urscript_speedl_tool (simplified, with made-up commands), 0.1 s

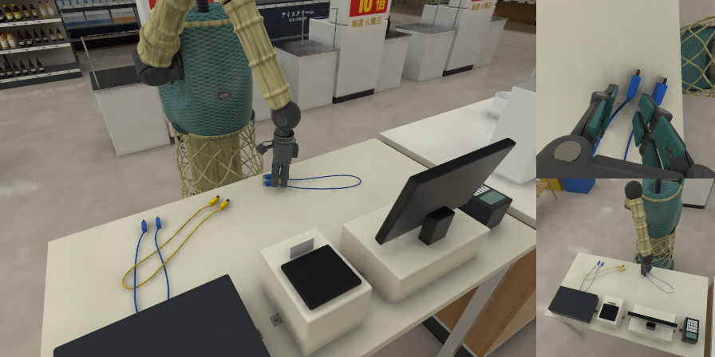R 22 613 856, -9 100 2, -4 -2 100, 34. Base. Camera 1444, -1 58 81, 100 3 0

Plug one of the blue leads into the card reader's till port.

speedl(in_tool([0.004, 0.007, 0.005, 0.00, 0.00, 0.00]), a=5)
rq_move(214)
set_base([0.000, 0.000, 0.00])
